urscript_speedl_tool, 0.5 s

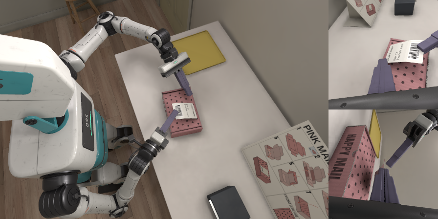R 17 734 280, 52 17 84, 24 -97 5, 0. L 82 728 375, 46 64 -61, -80 0 -60, 0. Base. Camera 863, -4 93 38, 100 4 0

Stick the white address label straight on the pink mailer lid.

speedl(in_tool([0.011, -0.001, 0.007, 0.00, -0.01, 0.00]), a=5) # right
rq_move(255) # right
speedl(in_tool([0.000, 0.000, 0.000, 0.00, 0.00, 0.00]), a=5) # left
rq_move(255) # left
set_base([0.000, 0.000, 0.000])
